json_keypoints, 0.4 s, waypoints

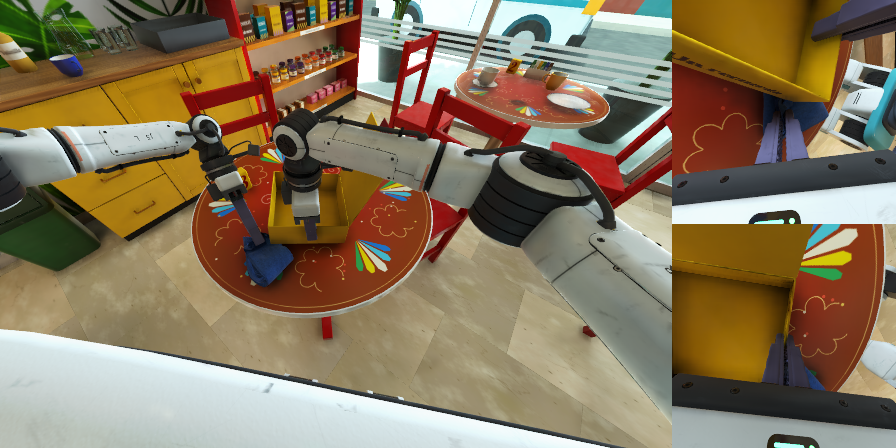R 452 124 809, 0 0 -100, -96 -26 0, 3. L 428 258 792, -41 -40 -82, -58 -58 57, 6. Base. Head 9 52. Camera 145 13 1253, 61 10 -78, 16 -99 0
{"right": {"points": [452.1, 123.4, 929.5, 462.6, 126.9, 809.4, 440.8, 120.9, 809.5]}, "left": {"points": [476.5, 306.4, 890.0, 420.0, 250.5, 799.2, 435.2, 265.8, 784.1]}, "base": [0.0, 0.0, 0.000], "head": [0.165, 0.900]}

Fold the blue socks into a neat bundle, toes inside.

{"right": {"points": [456.9, 119.2, 943.6, 469.4, 123.1, 823.7, 445.4, 116.5, 823.6]}, "left": {"points": [476.5, 306.4, 890.2, 420.0, 250.6, 799.3, 435.1, 265.7, 784.4]}, "head": [0.163, 0.900]}
